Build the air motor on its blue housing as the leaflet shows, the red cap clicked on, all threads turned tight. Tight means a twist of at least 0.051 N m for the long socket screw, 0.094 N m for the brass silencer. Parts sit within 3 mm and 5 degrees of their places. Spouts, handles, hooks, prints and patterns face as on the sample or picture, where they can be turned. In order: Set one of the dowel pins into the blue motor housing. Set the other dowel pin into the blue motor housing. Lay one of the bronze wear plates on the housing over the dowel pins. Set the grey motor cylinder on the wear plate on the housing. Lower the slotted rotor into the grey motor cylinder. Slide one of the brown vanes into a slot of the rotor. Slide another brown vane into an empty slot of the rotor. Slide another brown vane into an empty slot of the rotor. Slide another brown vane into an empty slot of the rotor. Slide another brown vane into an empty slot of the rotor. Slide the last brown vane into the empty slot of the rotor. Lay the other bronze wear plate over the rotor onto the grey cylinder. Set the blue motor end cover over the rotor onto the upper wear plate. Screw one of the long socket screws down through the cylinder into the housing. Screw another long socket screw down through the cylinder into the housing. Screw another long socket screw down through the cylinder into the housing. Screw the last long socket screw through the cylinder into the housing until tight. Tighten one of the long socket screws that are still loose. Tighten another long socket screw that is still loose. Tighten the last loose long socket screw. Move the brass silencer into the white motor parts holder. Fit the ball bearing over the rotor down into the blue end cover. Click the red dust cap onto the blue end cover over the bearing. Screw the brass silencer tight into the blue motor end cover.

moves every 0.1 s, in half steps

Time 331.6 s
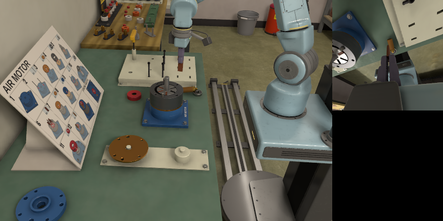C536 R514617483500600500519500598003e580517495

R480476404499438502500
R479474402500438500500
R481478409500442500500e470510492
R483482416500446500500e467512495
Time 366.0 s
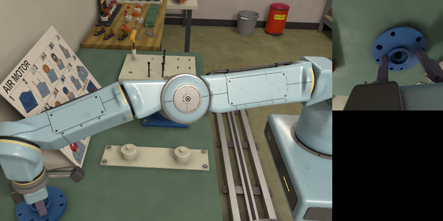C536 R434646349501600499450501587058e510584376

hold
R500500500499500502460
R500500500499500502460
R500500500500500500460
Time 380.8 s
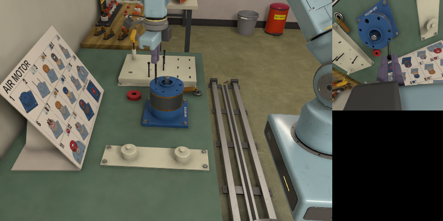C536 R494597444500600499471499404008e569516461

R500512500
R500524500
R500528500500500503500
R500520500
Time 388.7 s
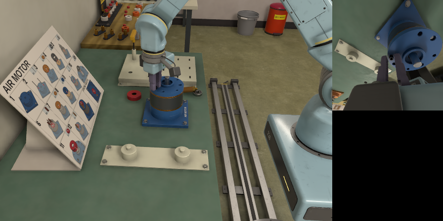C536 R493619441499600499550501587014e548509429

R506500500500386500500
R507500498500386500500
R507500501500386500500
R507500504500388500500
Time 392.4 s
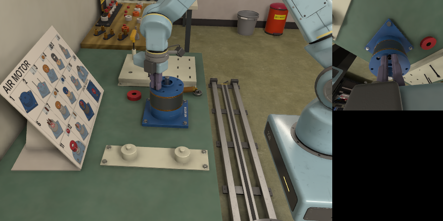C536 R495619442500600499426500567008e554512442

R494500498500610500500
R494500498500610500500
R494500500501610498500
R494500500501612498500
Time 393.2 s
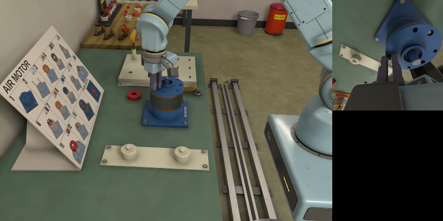C536 R493619442500600499576501565008e548509426

R498500506501610498500
R498500506500610500500e485502471
R499500507500610500500
R500500506500610500500
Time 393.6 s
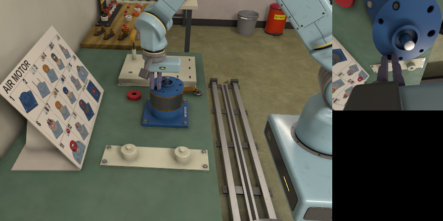C536 R493619443500600499599500486008e544510418

R500500506501612498500
R503500505501610498500
R503500505500610500500
R505500504500612500500
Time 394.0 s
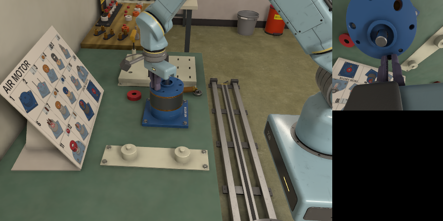C536 R493620444500600499555499417008e540511410

R506500502500612500500e485510463
R504500501501612498500
R504500501501610498500
R503500500500592500500
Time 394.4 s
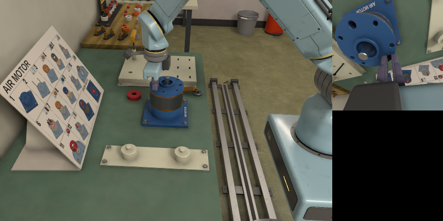C536 R494620444500600499474499404008e536515400

R503500500502568501510
R501500498502538501506e498504487
R500500497500512500500
hold
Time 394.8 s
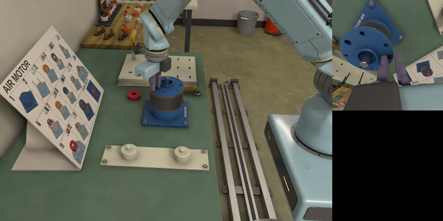C536 R494620444499600500444499417014e535516397

hold
hold
R499500502500476500500
R499502504500448500500
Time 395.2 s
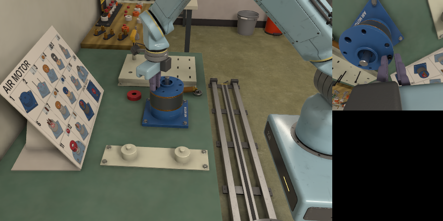C536 R494620444499600500455500411014e535515398

R498502506500420500500
R496500505500400500500
R494498500500390500500
R494500498500390500500
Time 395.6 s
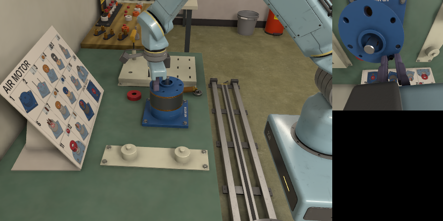C536 R493620445499600500528500404014e538513406

R493500496500388500500
R495500496498390499500
R495500496500390500500e517492544
R497500495500390500500
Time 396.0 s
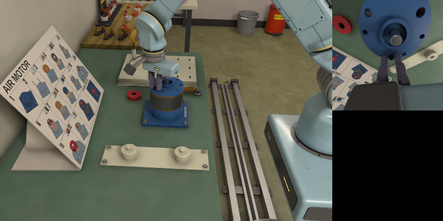C536 R492620444499600500591501458014e542511415

R498500493500390500500
R498500493500388500500
R501500493500388500500
R502500494500390500500
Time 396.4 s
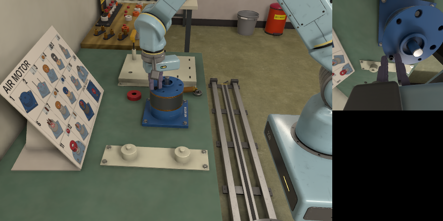C536 R492620442499600500592501540014e545510422

R504500493500390500500
R505500494500388500500
R507500498500390500500
R507500498500390500500
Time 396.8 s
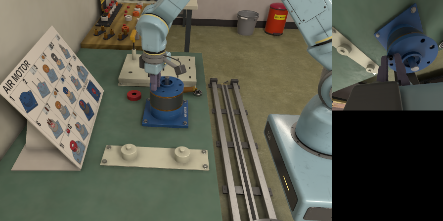C536 R493620441499600499530501595014e549510430

R507500498500390500500e517504541
R507500501500390500500
R507500504500390500500
R506500502500388500500
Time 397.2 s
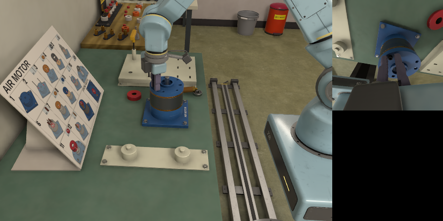C536 R495619442500600500448500585014e553511438

R506500502500390500500
R506502505500392500500
R503502505500388500500
R501500508500390500500
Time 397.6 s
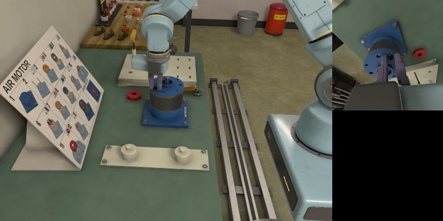C536 R495620443500600500402500518014e556513446

R499498507500394500500
R499500507498394499500e514522541
R498500506498396499500
R498502506500394500500
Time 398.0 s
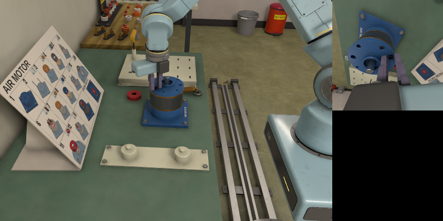C536 R495619444500600500420500440014e558517454

R495502503500392500500e514538557
R495502503498392499500e520568586
R495500503497412500500e518566574
R495498496499434502485
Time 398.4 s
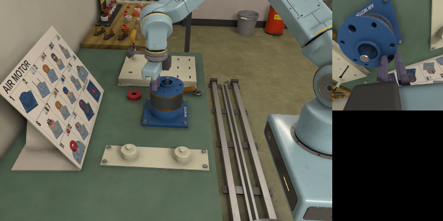C536 R494619445500600499480499402014e562529469

R497500495500462500500
hold
R500502500500498500500
hold
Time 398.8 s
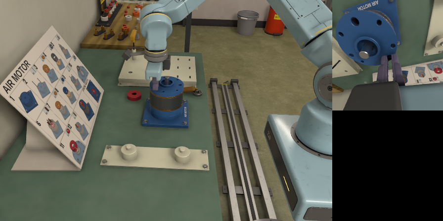C536 R494619444500600499492499400008e562529469

hold
R499502502
Re499506504
hold
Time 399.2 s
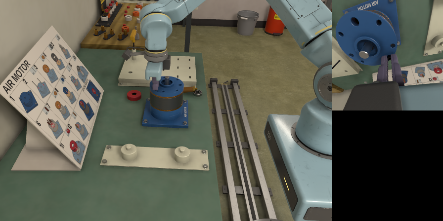C536 R494619444500600499492499400007e562530470

hold
R502502501500524500500
R502502501500552500500
R503504500501582498500e487458454
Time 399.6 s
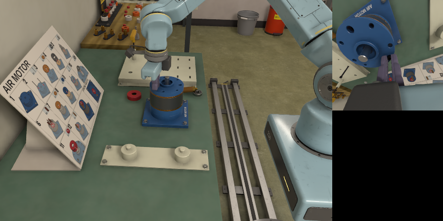C536 R494619444500600499466499406007e562529469

R504504498501604498500e475428415
R504502498501610498500e478438418
R504502498501608498500
R503502497501606498500
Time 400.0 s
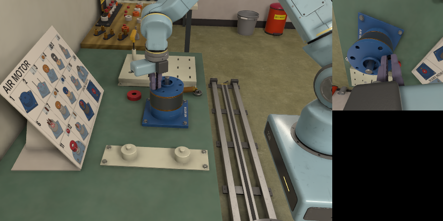C536 R495619443500600499408500461007e558517454

R503502497503608500500
R500502497503608500500
R500502497500608500500
R500502497500610500500
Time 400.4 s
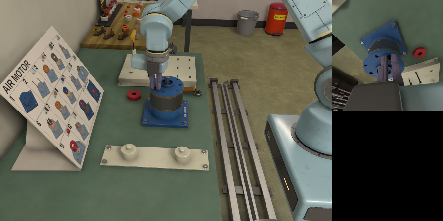C536 R495619443499600499409500541007e556513447

R498502496501612498500
R497502497501612498500
R497502497501612498500
R496502499500614500500
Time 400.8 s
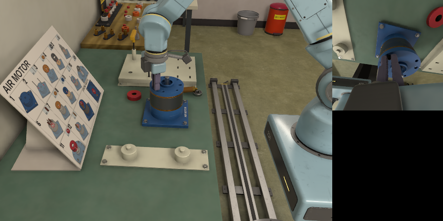C536 R494619442500600499472500596007e552511438

R496502499500614500500
R494502500501614498500e485496468
R496502502501612498500
R496502502500614500500
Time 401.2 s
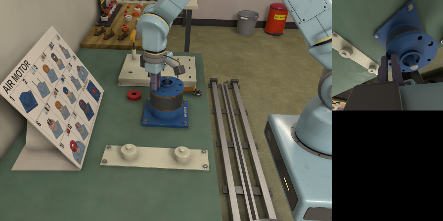C536 R493619442500600500556500583007e549510430

R496502502500612500500
R496502505500614500500
R496502505500612500500
R499502504500612500500
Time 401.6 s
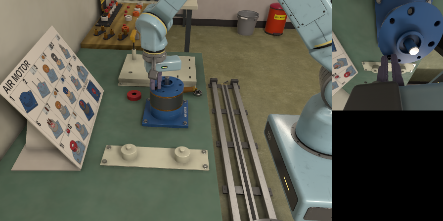C536 R493619443500600499599501511007e546510422

R499502504500614500500
R499502504500614500500
R500502506500612500500
R502502504500612500500e483508467
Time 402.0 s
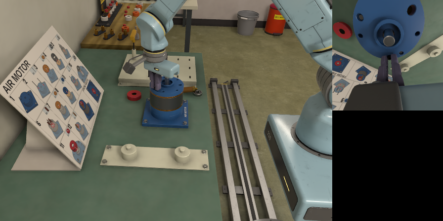C536 R493620444499600499573500432007e542511413

R502502504500612500500
R503502503500614500500
R503502503501614498500
R504502501501614498500
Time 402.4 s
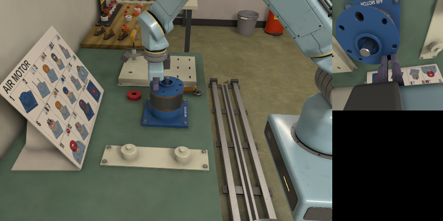C536 R494620444500600499495499400007e538513404

R503502500500612500500e483516459
R503502500500598500500
R501502498500576500510
R500502500502546501507
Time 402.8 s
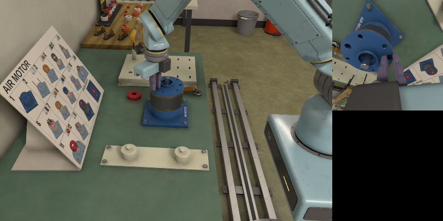C536 R494620444499600499434499425016e535516396

hold
R500502500500502500500
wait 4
R502500501
R503498503500496500500
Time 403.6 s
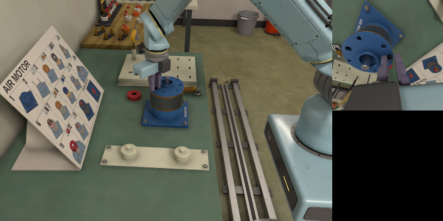C536 R494620444499600500431499427015e534517395

R503494503500482500500
R500486503500468500500
R498472506500462500500
R495462515500454500507
